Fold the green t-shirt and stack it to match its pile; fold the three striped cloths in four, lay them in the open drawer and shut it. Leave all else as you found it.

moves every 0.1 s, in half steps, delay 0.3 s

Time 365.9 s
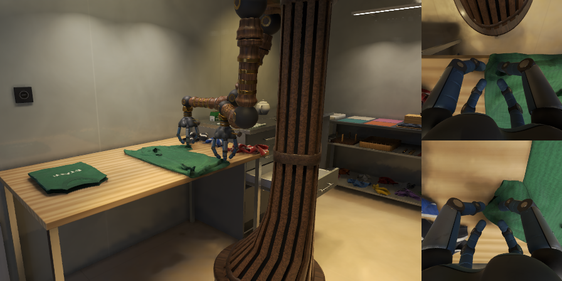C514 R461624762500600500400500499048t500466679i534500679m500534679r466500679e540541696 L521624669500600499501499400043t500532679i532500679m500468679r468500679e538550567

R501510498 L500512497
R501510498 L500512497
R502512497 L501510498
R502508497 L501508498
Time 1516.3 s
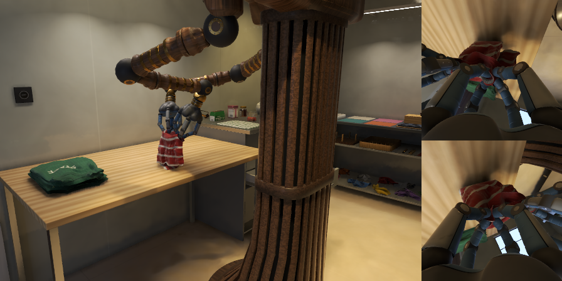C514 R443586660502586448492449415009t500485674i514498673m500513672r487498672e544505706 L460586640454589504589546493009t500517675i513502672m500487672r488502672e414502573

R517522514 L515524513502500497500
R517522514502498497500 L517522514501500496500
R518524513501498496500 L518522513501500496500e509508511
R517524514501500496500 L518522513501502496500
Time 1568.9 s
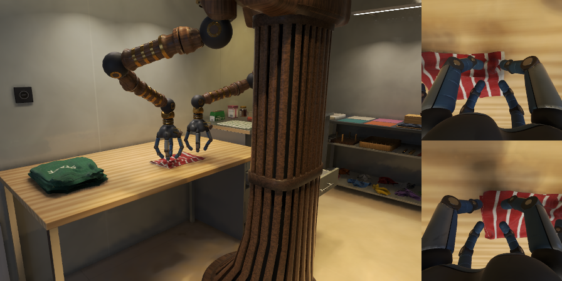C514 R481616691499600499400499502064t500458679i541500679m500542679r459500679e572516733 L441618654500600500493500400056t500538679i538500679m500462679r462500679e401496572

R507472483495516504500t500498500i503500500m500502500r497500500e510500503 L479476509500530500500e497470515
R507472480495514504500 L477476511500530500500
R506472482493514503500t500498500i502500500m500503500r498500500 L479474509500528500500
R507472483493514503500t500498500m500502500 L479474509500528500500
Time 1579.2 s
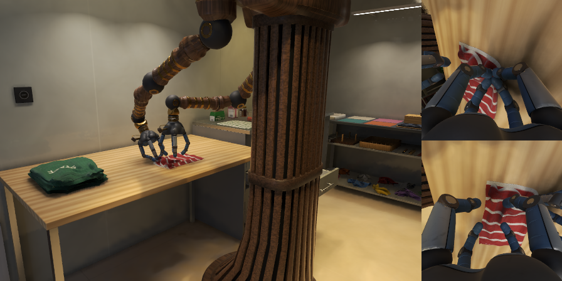C514 R448615654501600500484500599072t500454679i546500679m500546678r454500679e542543700 L421628671545582464411535471006t500514673i511501671m498489671r490500671e433516617

hold
R503498500
R503498500500500500500
hold
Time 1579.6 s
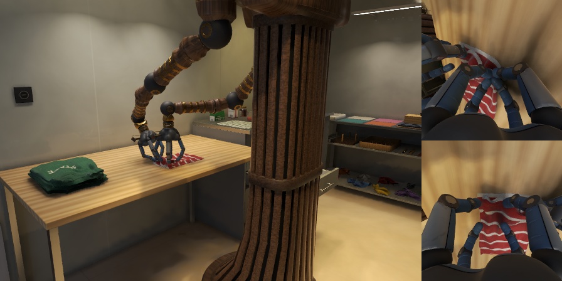C514 R442622652501600500495500600072t500454679i546500679m500546678r454500679e537545694 L421628671545582463411535471006t500514673i511501671m498489671r490500671e434516618

hold
hold
hold
L507494493
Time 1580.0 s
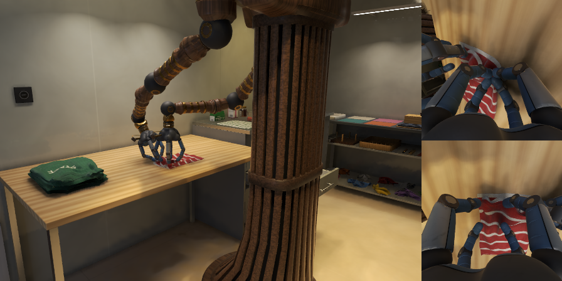C514 R442622652500600500495500600072t500454679i546500679m500546678r454500679e538545694 L421628671544582463411535471006t500514673i511501671m498489671r490500671e434516618

L510494493
L506494495
hold
hold
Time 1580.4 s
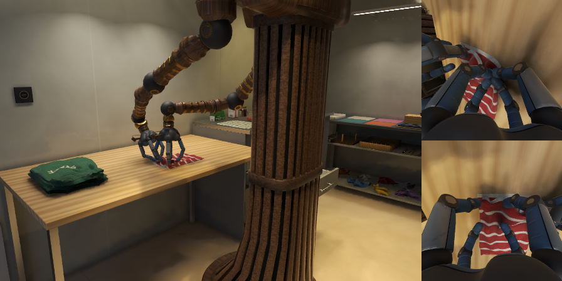C514 R442622652500600500495500600072t500454679i546500679m500546678r454500679e538545694 L422628671544582463411535471006t500514673i511501671m498489671r490500671e433516617

L505496496
R503500500t500499500i501500500m500501500r499500500
R500508500
R498516499t500498500i502500500m500502500r498500500
R497520498
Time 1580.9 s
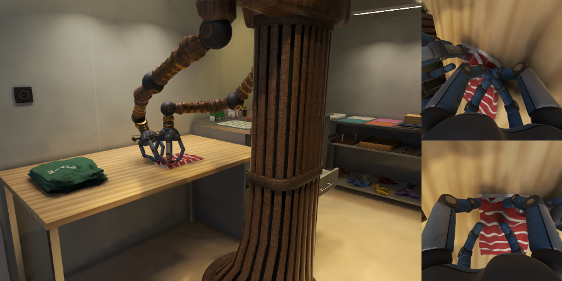C514 R442622652500600500495500600072t500454679i546500679m500546678r454500679e538545694 L422628671544582463411535471006t500514673i511501671m498489671r490500671e432515616

R497518498t500498500i502500500m500502500r498500500
R498518499
R500516500e494496498
R501508498
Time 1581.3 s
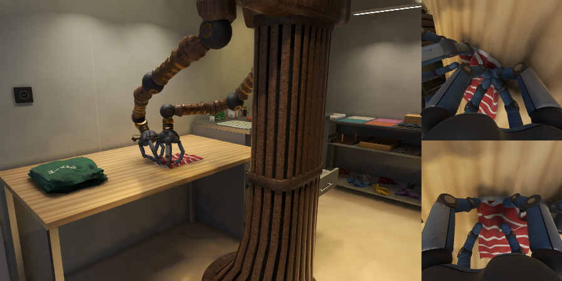C514 R441626652500600500495500600075t500452679i548500679m500547678r453500679e537546693 L422628671544582463411535471006t500514673i511501671m498489671r490500671e431515616

hold
hold
hold
R501502498
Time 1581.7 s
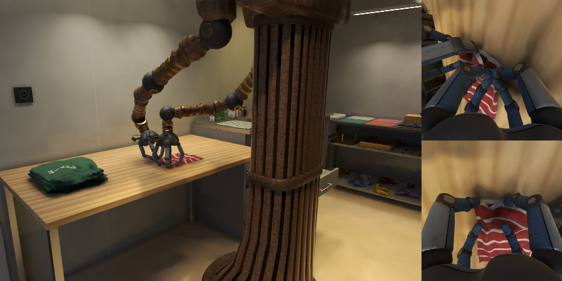C514 R441629652500600500495500600078t500451679i549500679m500548679r452500679e536546692 L422628671544582463411535471006t500514673i511501671m498489671r490500671e432515616

R501506498
R503506500
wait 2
Rm500501501r499500501
R503508500
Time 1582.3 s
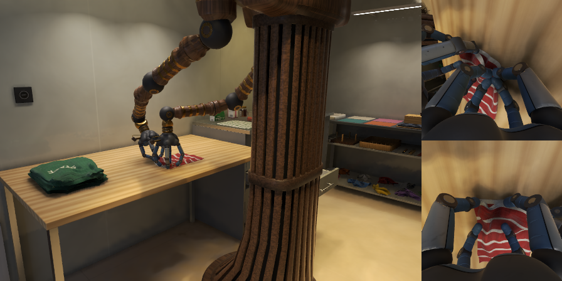C514 R441629652500600500495500600077t500451679i549500679m500548678r451500678e536546692 L422628671544582463411535471006t500514673i511501671m498489671r490500671e432515616

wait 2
R500508500i499500500m500499500r500500501
Rt500509497i487500496m500487496r513500496
R500508500t500520493i471500489m501471489r529500489
R499508502t500531487i458500479m501458479r543501479
R499502502t500527488i463500480m500463480r537501481
Rt500517493i478500489m500478489r522500490
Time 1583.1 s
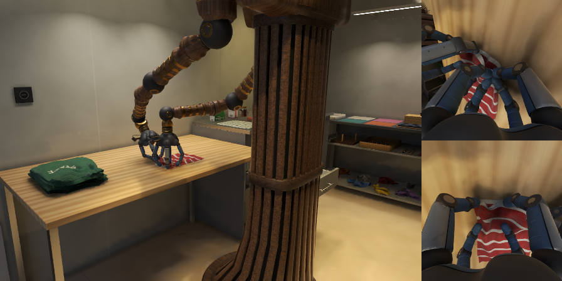C514 R441629652501600500495500600073t500453678i546500678m499546678r453499678e536545692 L422628671544582463411535471006t500514673i511501671m498489671r490500671e432516617

R500496500t500505501i493502501m500492500r508501500
R500498500t500500503i500502505m500498503r502501503
R499500502t500497504i503502506m500502504r497501504
Rt500497504i505502505m500503504r496501504
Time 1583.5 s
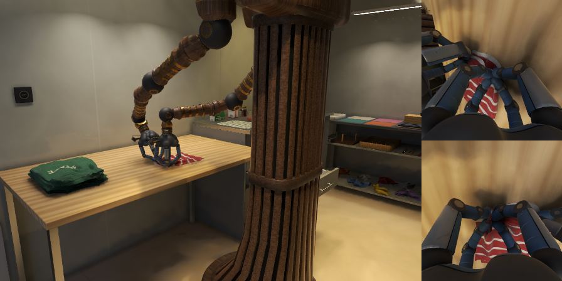C514 R440630653500600500495500600012t500482667i512498663m500513664r486499665e536546691 L422628671544582463411535471006t500514673i511501671m498489671r490500671e432515616

R500500503t500495504i508502505m500506504r493501505
Rt500490506i517501508m500516508r484501509
R499498502t500489505m500515507
Rt500493505i508500505m500509505r491500505
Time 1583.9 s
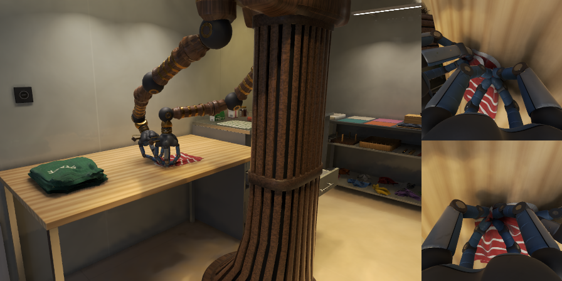C514 R439630653500600500495500600017t500479673i515499670m500515671r484499670e535545691 L422628671544582463411535471006t500514673i511501671m498489671r490500671e432515616

R502504501t500500501i498500500m500497499r501500500
R502506501t500509496i486500494m500486494r513500494
R500506503t500519490i473500485m500472485r527500485
R499504502t500524485i466500477m500466477r534500477
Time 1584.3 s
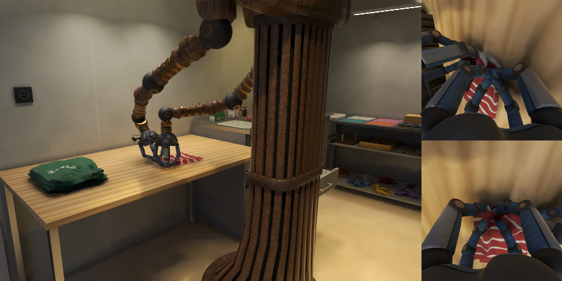C514 R439630653500600500495500600037t500471678i528500677m500528677r473500677e535545691 L422628671544582463411535471006t500514673i511501671m498489671r490500671e432515616

R499500502t500520487i471500480m500471480r528500480
Rt500518489
R500498500
R499498502i473502480m500474481r526503482
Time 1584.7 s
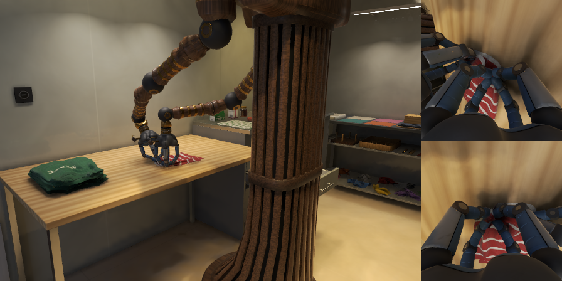C514 R438631654500600500495500600010t500483672i514499671m500513670r487498670e535545691 L422628671544582463411535471006t500514673i511501671m498489671r490500671e432516616

Rt500518488r527503482
R502500501i472501479
Rm500473480r527503481
Rt500519488
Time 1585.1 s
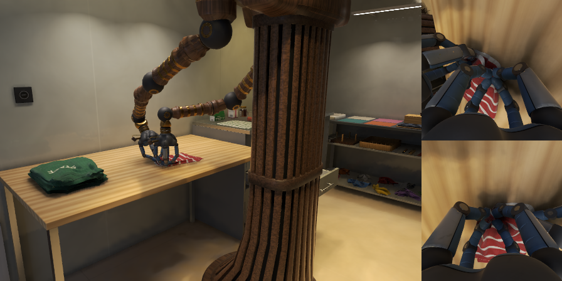C514 R438630654500600500495500600009t500484673i514499672m500512671r487497670e534545691 L422628671544582463411535471006t500514673i511501671m498489671r490500671e432515616

hold
Rt500519487i471501478
Rt500519487m500472479r528502480
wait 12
R504492501502500504500 L504492498503506500500
R504484501504500505500 L502486497505512496500
R506478499505500506500 L502484497505512496500
R506478499505500506500t500519487i470501478 L505486496505512496500
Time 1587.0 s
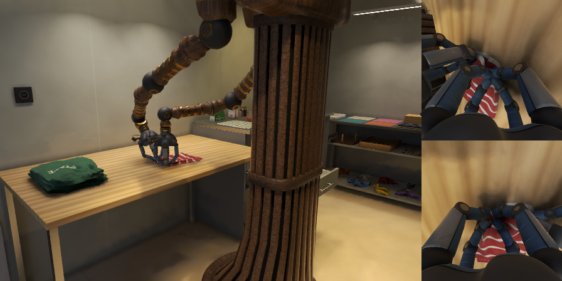C514 R438630654500600500495500600008t500484673i514499672m500512671r488498671e534545691 L422628671544582463411535471006t500514673i511501671m498489671r490500671e432515616

R506480499505500506500e502494511 L503486495505514496500
R504478501505500506500 L504484498503512495500
R506472502507498507500m500472479 L503476500503506500500
R507470500509498509500 L506468499505500503500e468472482
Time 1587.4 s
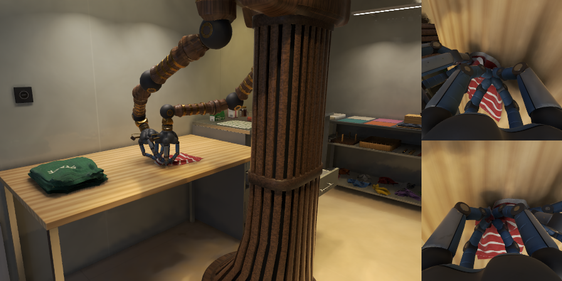C514 R438626655495600504495496600008t500485673i514499672m500512671r488497671e537545693 L422625671543582462410539482006t500514673i511501671m498489671r490500671e429514615

R507468500510498510500r528503479 L502464497504496505500
R507468497510496510500t500520486 L504464498504496505500
R507468500509496511500m500471478 L504464498505498503500
R506470502509498511500 L503468500503498502500
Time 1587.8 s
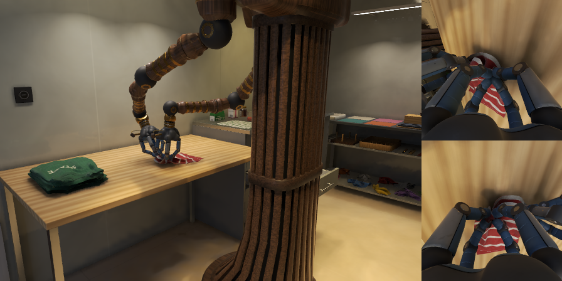C514 R439621655489599509495491599008t500484673i514499673m500512672r488497671e539545696 L422621671541583463409539487006t500514673i511501671m498489671r490500671e424509612

R504482501 L503480500502498501500
hold
hold
hold
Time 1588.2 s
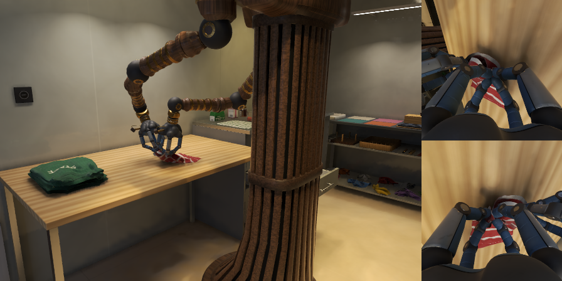C514 R439613655480597516494483598008t500485673i514498673m500512672r488497671e543545698 L422613671539586466408536486006t500514673i511501671m498489671r490500671e417503605

R503498500502500501500
hold
L503498500
L502498501
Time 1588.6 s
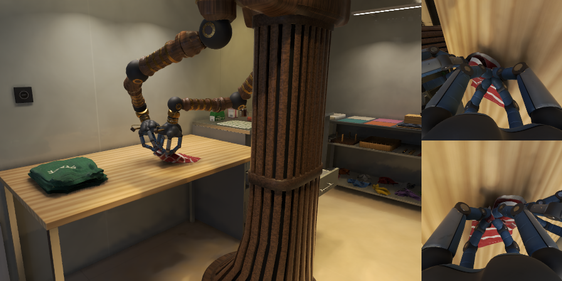C514 R439613656480597516494482598008t500485673i514498673m500512672r488497671e542545698 L422613671539586467408537485006t500514673i511501671m498489671r490500671e416502605

hold
hold
hold
R511480505503496502500e501488516 L508480503503496502500
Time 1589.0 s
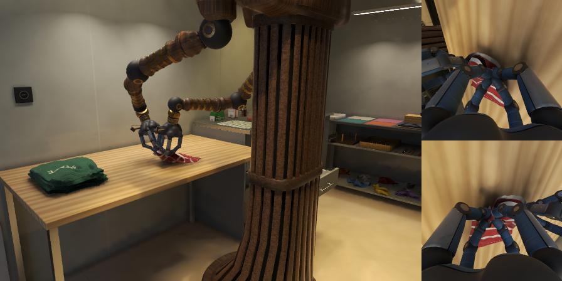C514 R439613656480597517494482598008t500485673i514498673m500512672r488497671e543545698 L422613671539586467408537485006t500514673i511501671m498489671r490500671e416502605

R521462512508492503500e508482527 L515462506506490502500
R524456515508492503500e511484525 L517454507506488502500e476470478
R524458515508492503500e513486524 L519456508506490502500e479472481
R524458515509492504500e510484524 L517456510509490501500e482476480
R523456516509492504500 L516456509507490500500
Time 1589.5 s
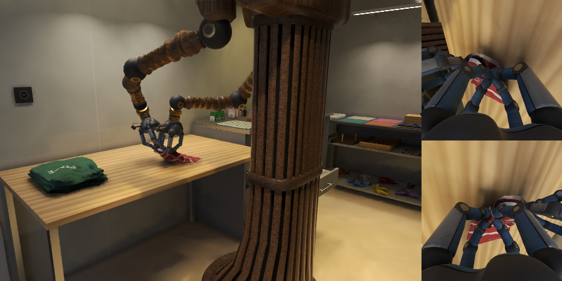C514 R441609657478596519491479597008t500485673i514498673m500512672r488497671e544543701 L423609672540587470408536483006t500514673i511501671m498489671r490500671e413499602

R522458513508492503500 L516456509507490500500
R521460515509492501500 L519456508507490500500
R525458520509488501500 L520458507507486500500
R531458522507486500500e519472536 L521460508506482499500e486480478
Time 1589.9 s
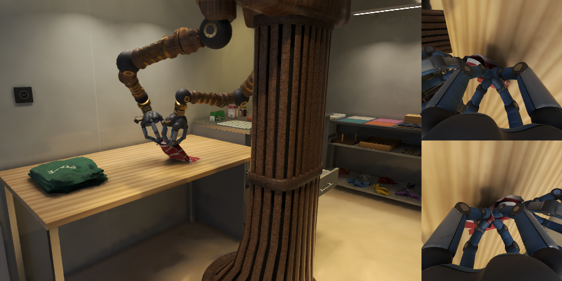C514 R446599661473594523485472595008t500485673i514498673m500512672r488497671e548540707 L426600675540589478409535478006t500514673i511501671m498489671r490500671e408492596

R533460523507484497500e519468538 L523458509506480499500e486480478
R531460525507484497500e519468536 L526458509507480497500e487484476
R531462525507484497500i470502477 L524460507507480497500
R530462524508484499500 L524460507508480499500
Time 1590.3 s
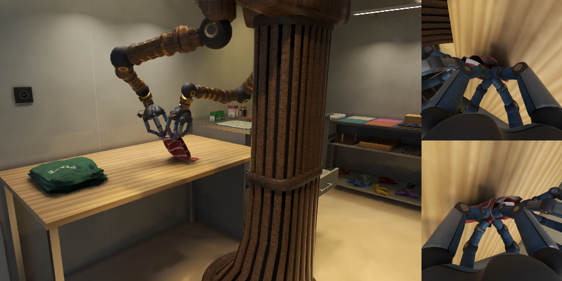C514 R451590665470592526478467592008t500485673i514498673m500512672r488497671e552536713 L430591677541590487412536470006t500514673i511501671m498489671r490500671e404487589

R530460524507484500500 L524460507508480499500
R530460524506482499500 L524460507507480497500
R528464520506480499500e527460534 L523462502507478497500e490480473
R524468517506476499500 L522466493506474499500
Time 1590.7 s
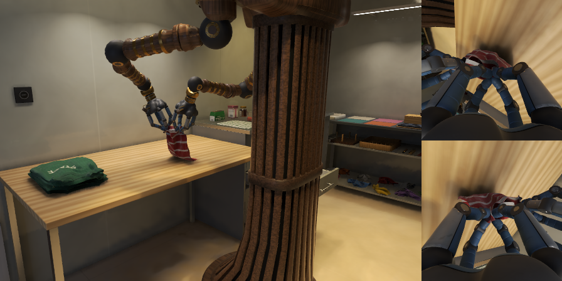C514 R457583670468591527467462587008t500485673i514498673m500512672r488497671e557529721 L434583679543590497417538460005t500515673i511501671m498489671r490501671e400482582

R523470516507474497500 L521468488506472499500
R521468515506476499500 L521468488506472499500
R522468513506476499500 L521468488507472497500
R524470515506474499500 L521468491507472497500t500479486e493478468
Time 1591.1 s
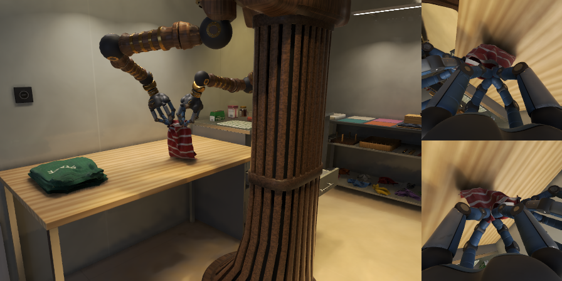C514 R463574676463589526452458577008t500485673i514498673m500512672r488497671e564521729 L440574680543590510426541447005t500515673i511501671m498490671r490501671e398477575

R524470515506474499500 L521470491506474499500e494468471
R523470516504474501500e539454525 L520472489506474499500
R517480510503474500500 L522480483503472500500i472499479m502528479r527499480
R512492501500474500500 L522490476501472498500r527499479
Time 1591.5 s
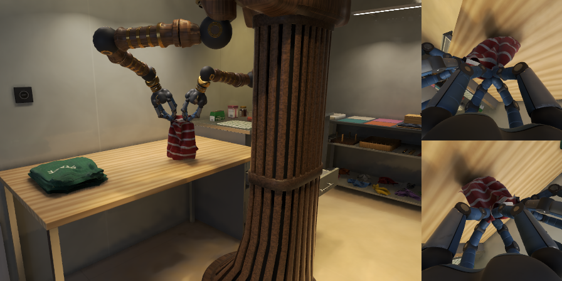C514 R468567679459588522438455564008t500485673i514498673m500512672r488497671e572513735 L444567679539589524440544434005t500515674i511501671m498490671r490501671e395471565

R510498497500472500500 L520498472501472498500t500479485i472499478
R508496499502472501500 L520496472502472501500r528499479
R510496497500472500500 L521496473500472500500t500478485e502470494
R511496495500472500500e526468511 L523496475500472500500e501480491
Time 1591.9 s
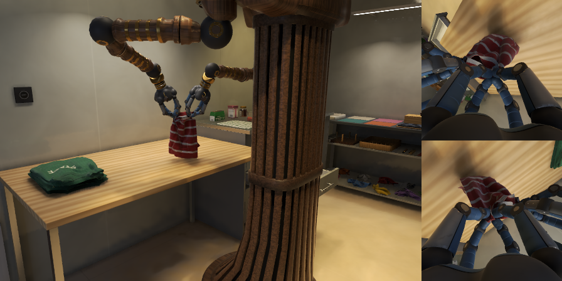C514 R471563681455588515426454549008t500485673i513498673m500512672r488497671e580505739 L448563676533588534455546423004t500514674i511501672m498490671r490501671e394463559

R510498497500472500500e526466511 L521498473500472500500e502498487
R510498497500472500500e525466510 L521498473500472500500i471499477m503528478r528498478e500514483
R508496499500472500500 L522498472500470500500e497526480
R508496499500472500500 L521498473502470501500e497534480
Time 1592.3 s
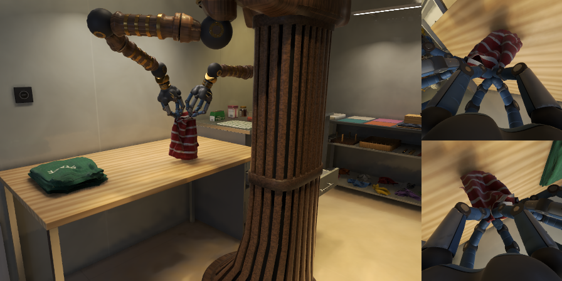C514 R473562680452588506417453531008t500485673i513498673m500512672r488497671e587499742 L452562670525588540473546416004t500514674i511501672m497490671r490502671e395456556

R508496496499472502500 L521498473502472501500
R507498497499474502500 L520498475500474500500t500478484r529498478
R506498499500484500500 L513498485500484500500m503528478
R504498498500494500500 L505498496500494500500
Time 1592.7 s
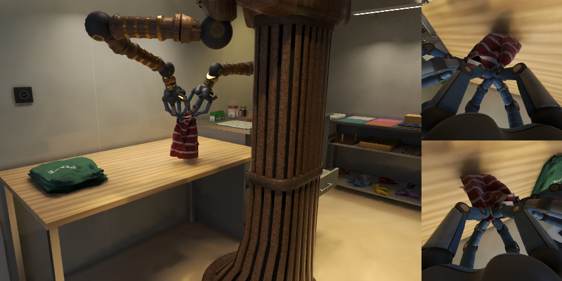C514 R474562680452588496413453513008t500485673i513498673m500512672r488497671e592492744 L456562665515588546492547412003t500514674i511501672m497491671r490502671e394461551

hold
hold
hold
hold
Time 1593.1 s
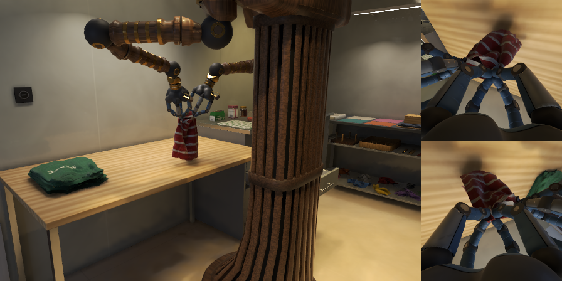C514 R475562679453587490412452501008t500485673i513498673m500512672r488497671e594488745 L459562662509588547503547412003t500514674i511501672m497491671r490502671e394467549

hold
hold
hold
hold
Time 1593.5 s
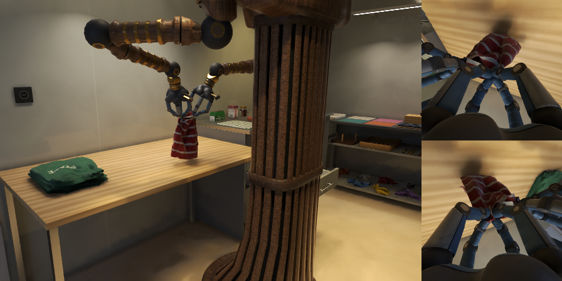C514 R475562679453587489412453502008t500485673i513498673m500512672r488497671e594488745 L459562662509588547503547412003t500514674i511501672m497491671r490502671e394467549

hold
hold
hold
hold
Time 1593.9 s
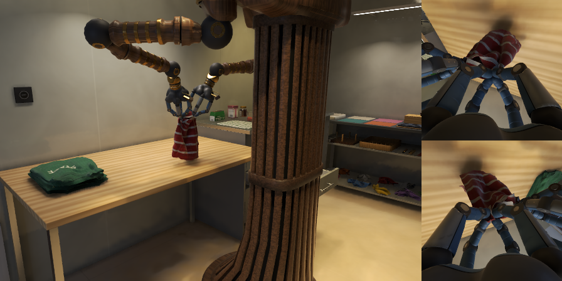C514 R475562679453587489412453502008t500485673i513498673m500512672r488497671e594488745 L459562662509588547503547412003t500514674i511501672m497491671r490502671e394467549

hold
hold
hold
hold
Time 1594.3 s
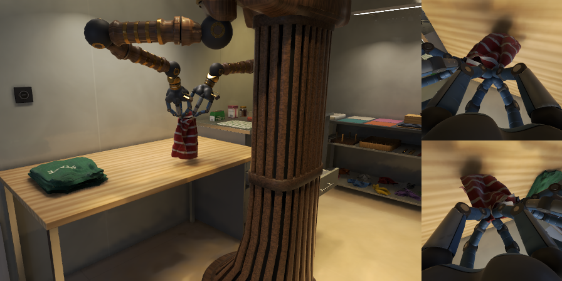C514 R475562679453587489412453502008t500485673i513498673m500512672r488497671e594488745 L459562662509588547503547412003t500514674i511501672m497491671r490502671e394467549

hold
hold
hold
hold
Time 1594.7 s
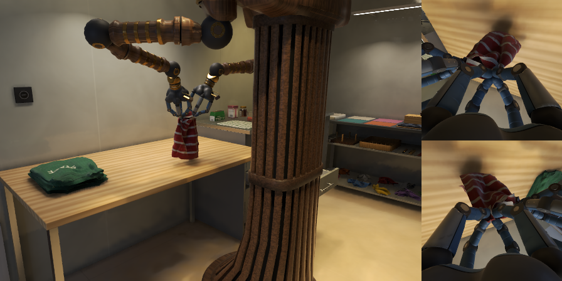C514 R475562679453587489412453502008t500485673i513498673m500512672r488497671e594488745 L459562662509588547503547412003t500514674i511501672m497491671r490502671e394467549

hold
hold
B496496500
B491489500
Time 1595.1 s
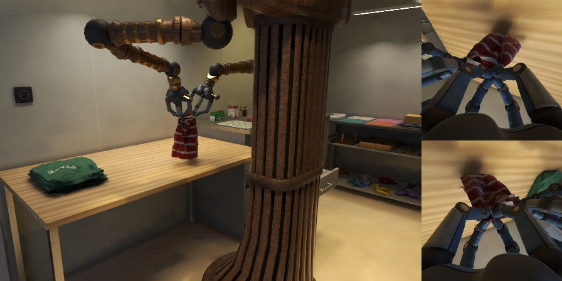C514 R475562679453587489412453502008t500485673i513498673m500512672r488497671e594488745 L459562662509588547503547412003t500514674i511501672m497491671r490502671e394467549

B485482500
B480476500
B475470500
B471464500
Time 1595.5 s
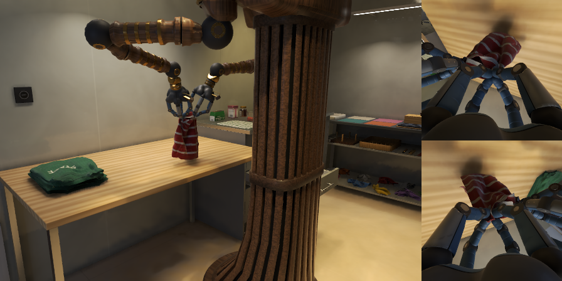C514 R477562679453588489412453502008t500485673i513498673m500512672r488497671e597488745 L460562662509588547503547412003t500514674i511501672m497491671r490502671e397467549

B467460500
B463456500
B461453500
B459451501
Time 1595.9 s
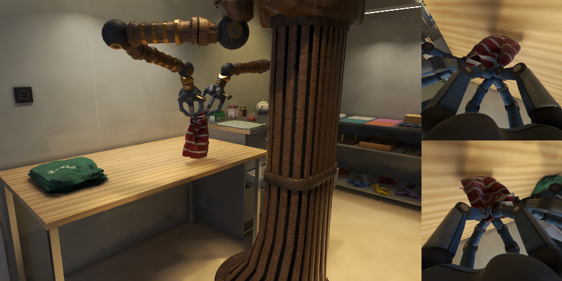C514 R492562681453588489412453502008t500485673i513498673m500512672r488497671e614488747 L475562663509588547503547412003t500514674i511501672m497491671r490502671e413467551

B457449500
B456448500
B457448500
B458449500
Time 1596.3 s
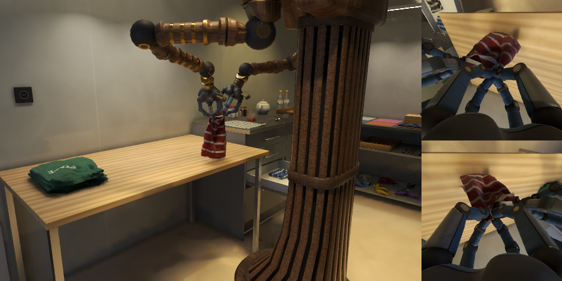C514 R521562684453587489412453502008t500485673i513498673m500512672r488497671e640488749 L505562666509588547503547412003t500514674i511501672m497491671r490502671e440467553

B459450500
B461453500
B464457500
B467461500
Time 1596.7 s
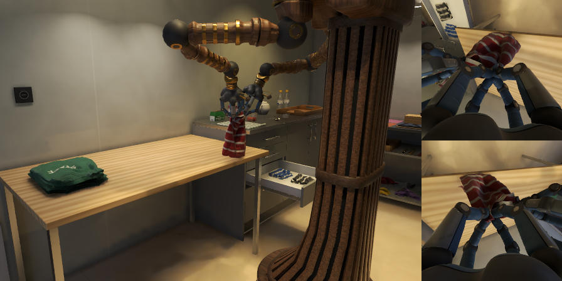C514 R552562687453587489412452502008t500485673i513498673m500512672r488497671e671488752 L535562669509588547503547412003t500514674i511501672m497491671r490502671e471467556

B471465501
B476471500
B481477500
B486483500
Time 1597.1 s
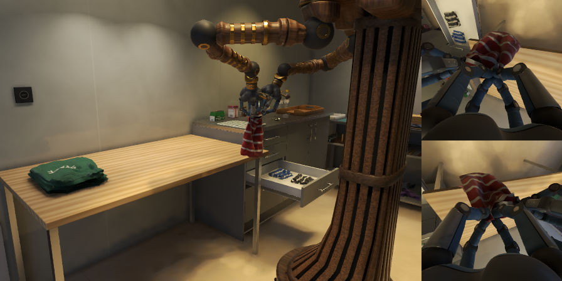C514 R578562689452587489412452502008t500485673i513498673m500512672r488497671e696488755 L561562672509588547503547412003t500514674i511501672m497491671r490502671e496467559

B491489500
hold
B500496500
B500489500
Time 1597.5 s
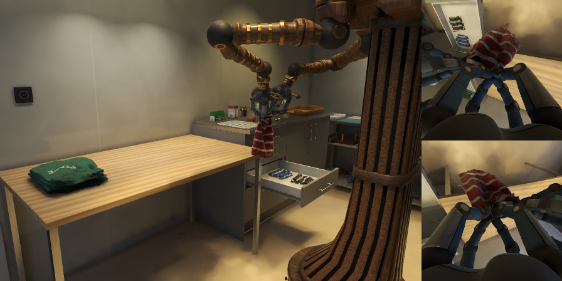C514 R592562691452587489412452502008t500485673i513498673m500512672r488497671e710488756 L575562674509588547503547412003t500514674i511501672m497491671r490502671e510467560

B500480501
B500472501
B500465501
B499458500
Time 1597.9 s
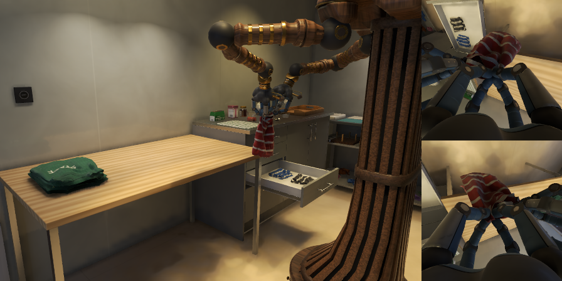C514 R593562692453588490412453501008t500485673i513498673m500512672r488497671e713488758 L577562674509588547504547412003t500514674i511501672m497491671r490502671e513467562

B499452501
B500448501
B500444501
B500440501
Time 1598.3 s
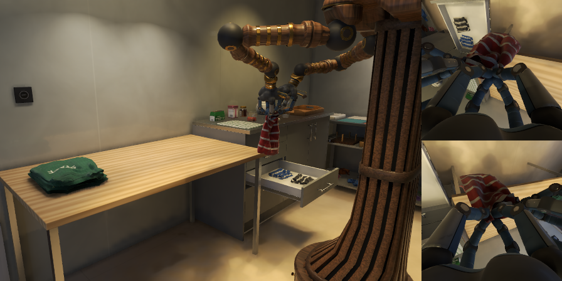C514 R605562703453587489412453501008t500485673i513498673m500512672r488497671e724488769 L588562685509588547503547412003t500514674i511501672m497491671r490502671e524467573

B500438501
B500437501
B500437501
B500437501
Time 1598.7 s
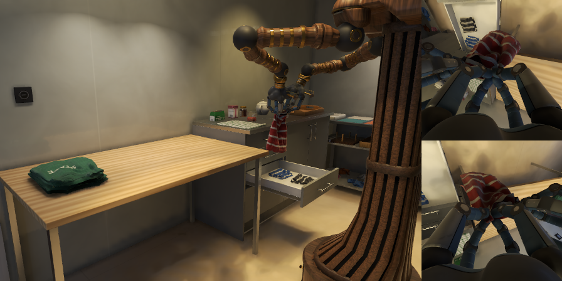C514 R621562720453588489412453501008t500485673i513498673m500512672r488497671e740488787 L605562703509588547504547412003t500514674i511501672m497491671r490502671e541467590

B500439501
B499442501
B499446501
B500451501
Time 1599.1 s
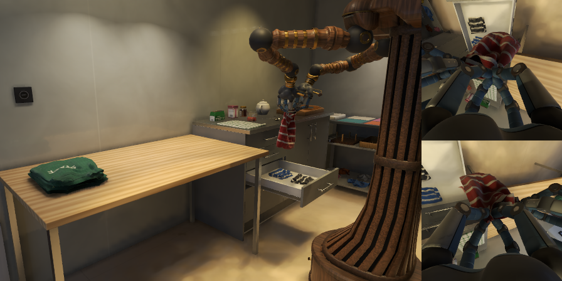C514 R641562741453587489412452501008t500485673i513498673m500512672r488497671e759488807 L625562723508588547504547412003t500514674i511501672m497491671r490502671e561467609

B500457501
B500463500
B500469500
B500477500
